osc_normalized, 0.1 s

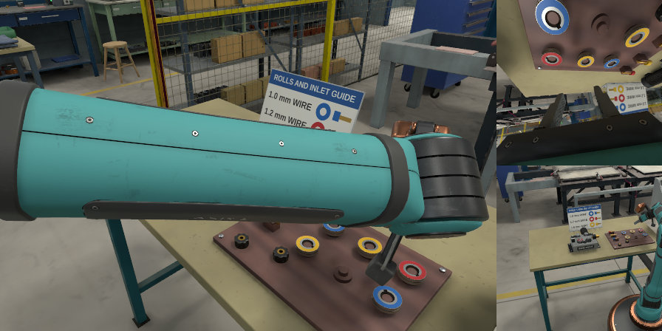R 575 -18 104, 57 42 -71, -59 81 1, 54. Camera 174 -250 443, 45 74 -51, 85 -53 -2

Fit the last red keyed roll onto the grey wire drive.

[0.017, -0.045, -0.015, 0.003, 0.000, -0.042, 0.02]
